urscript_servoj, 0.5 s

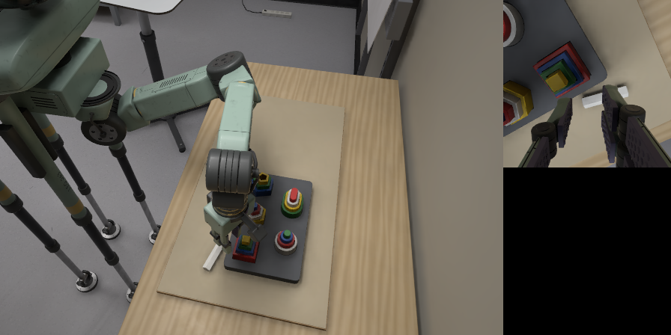R joints -16 110 75 94 65 105 -50, 617 -272 123, -6 4 -100, -56 -83 0, 28. Torso joints 587. Base. Camera 724 -617 820, -10 61 -79, 98 17 0
servoj([-0.2847, 1.9254, 1.3115, 1.6473, 1.1350, 1.8314, -0.8711])
rq_move(195)
set_torso([0.587])
set_base([0.000, 0.000, 0.0000])

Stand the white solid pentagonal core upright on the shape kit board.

servoj([-0.2140, 1.9148, 1.3312, 1.6699, 1.1396, 1.8736, -0.4630])
set_torso([0.588])
